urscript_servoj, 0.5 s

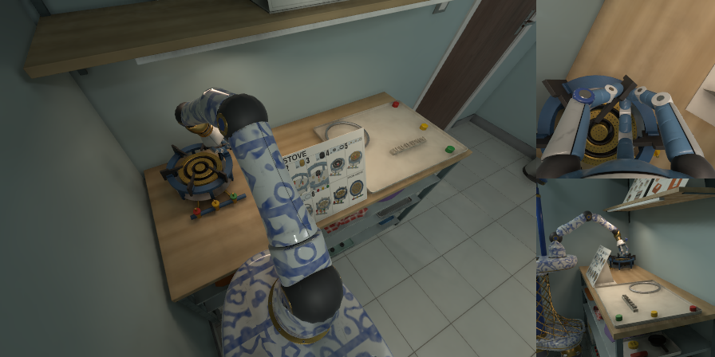R joints 3 52 17 74 -50 56 -143, 683 -34 955, 22 -42 -88, -97 -3 -23, 3, tips 0 -12 146, 2 7 143, -8 4 146. Torso joints 583. Base. Camera 7 117 1600, 55 -28 -79, -46 -89 0
servoj([0.0456, 0.9020, 0.2882, 1.2869, -0.8655, 0.9713, -2.4979])
rq_move(249)
set_thumb([0.000, -0.012, 0.146])
set_index([0.002, 0.007, 0.143])
set_middle([-0.008, 0.004, 0.146])
set_torso([0.583])
set_base([0.000, 0.000, 0.0000])

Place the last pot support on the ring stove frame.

servoj([0.1321, 0.8834, 0.3540, 1.3518, -0.8591, 0.8798, -2.6781])
rq_move(245)
set_thumb([0.002, 0.009, 0.132])
set_index([-0.012, -0.007, 0.131])
set_middle([0.007, -0.007, 0.136])
